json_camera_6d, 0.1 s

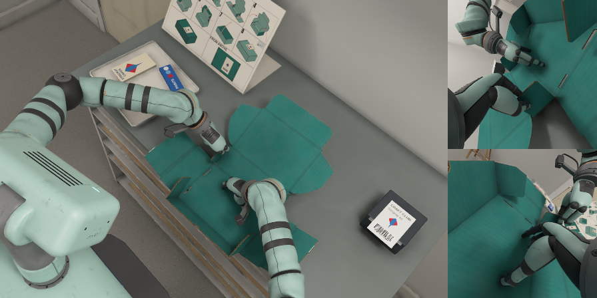R 27 139 1211, -6 51 86, -57 -72 39, 59, tips 13 -11 102, 16 84 105, 5 37 63. L -5 1 1228, 25 24 94, -71 -62 35, 0, tips 12 -33 103, 14 -42 105, 6 -37 54. Base. Camera 1110, 4 -53 -85
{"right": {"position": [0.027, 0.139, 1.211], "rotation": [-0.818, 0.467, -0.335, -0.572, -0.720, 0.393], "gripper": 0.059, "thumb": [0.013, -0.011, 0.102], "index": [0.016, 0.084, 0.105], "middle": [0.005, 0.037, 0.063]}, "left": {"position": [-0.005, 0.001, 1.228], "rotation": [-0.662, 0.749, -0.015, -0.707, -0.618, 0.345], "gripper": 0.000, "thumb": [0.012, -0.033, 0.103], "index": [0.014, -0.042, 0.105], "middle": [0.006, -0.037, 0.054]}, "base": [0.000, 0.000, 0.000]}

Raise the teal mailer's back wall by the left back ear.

{"right": {"position": [0.028, 0.147, 1.221], "rotation": [-0.822, 0.464, -0.331, -0.568, -0.716, 0.407], "gripper": 0.044, "thumb": [0.016, -0.006, 0.103], "index": [0.015, 0.074, 0.107], "middle": [0.005, 0.037, 0.063]}, "left": {"position": [-0.018, 0.014, 1.223], "rotation": [-0.647, 0.761, 0.053, -0.701, -0.620, 0.353], "gripper": 0.000, "thumb": [0.019, -0.069, 0.080], "index": [0.023, -0.007, 0.077], "middle": [0.006, -0.038, 0.053]}, "base": [0.000, 0.000, 0.000]}
